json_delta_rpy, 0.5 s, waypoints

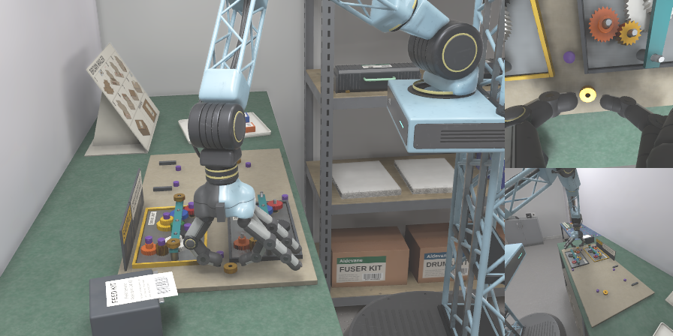R 542 493 32, -4 0 -100, -100 0 4, 31, tips 0 -28 158, 30 124 157, 0 26 160, -30 124 157. Base. Camera 407 1512 639, 8 -92 -37, -100 -7 -3

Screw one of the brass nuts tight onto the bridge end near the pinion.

{"arm": {"position": {"x": -0.6, "y": -0.5, "z": -7.3}, "rotation": {"roll": 0.0, "pitch": -0.1, "yaw": 0.0}, "grip": 0.21, "thumb": {"thumb_x": 0.0, "thumb_y": -1.0, "thumb_z": 0.1}, "index": {"index_x": 0.0, "index_y": 0.2, "index_z": -0.1}, "middle": {"middle_x": 0.0, "middle_y": 0.6, "middle_z": -0.1}, "ring": {"ring_x": 0.0, "ring_y": -0.5, "ring_z": 0.6}}, "base": {"forward": 0.1, "left": 0.0, "turn_left": 0.0}}
